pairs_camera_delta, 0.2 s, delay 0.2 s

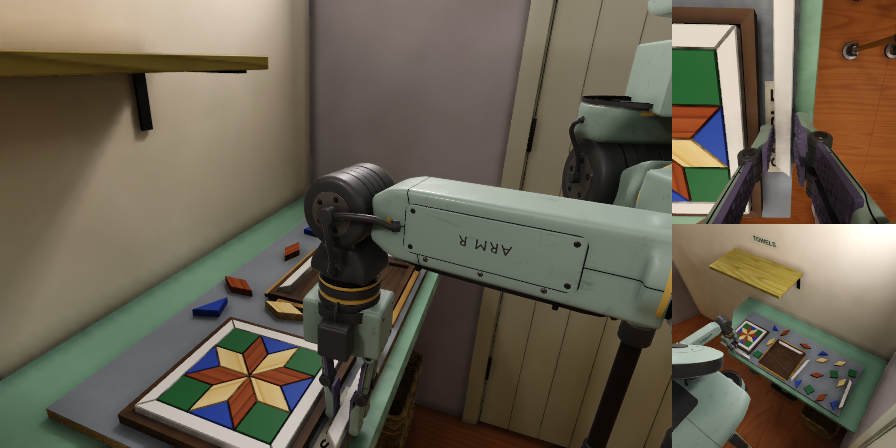R 12 209 485, -1 93 37, 93 15 -34, 20. Base. Camera 1164, 2 -93 -37

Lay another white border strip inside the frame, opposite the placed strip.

position x=+0 y=+1 z=+0 grip=-11
